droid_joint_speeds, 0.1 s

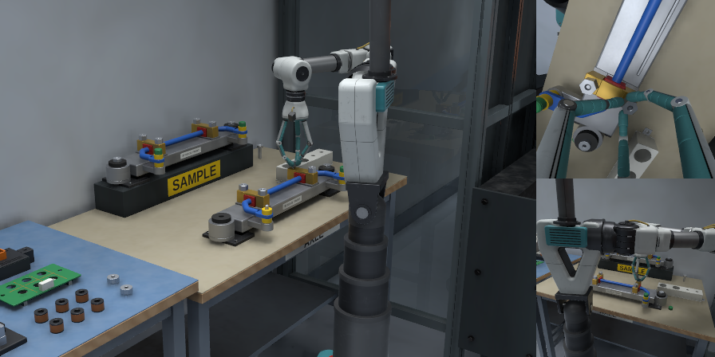R joints 95 85 -93 136 -90 90 -108, 293 -290 940, 0 0 -100, 94 -35 0, 14, tips 0 -9 197, 14 0 197, -16 5 198. Torso joints 345. Base. Camera -358 1882 1648, 31 -90 -32, -95 -32 0

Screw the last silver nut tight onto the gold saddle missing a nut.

[-0.10, 0.00, 0.11, 0.03, -0.04, 0.02, 2.01, 1.00, 0.000, 0.000, 0.000, 0.000, 0.000, 0.000, 0.000, 0.000, 0.000, 0.000, 0.000, 0.000, 0.00]
